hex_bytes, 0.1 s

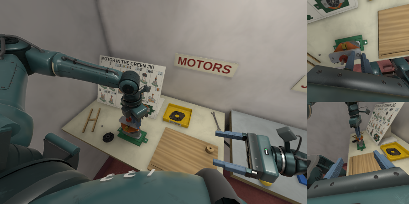R 204 357 167, -87 31 39, 41 0 91, 92. L -74 423 309, 0 100 -1, 66 -1 -75, 19. Base. Head 24 44. Camera 556, 0 69 72, 100 0 0

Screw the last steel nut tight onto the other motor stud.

80080080080080080029E7F37FB77280080175ED3B800800800800800
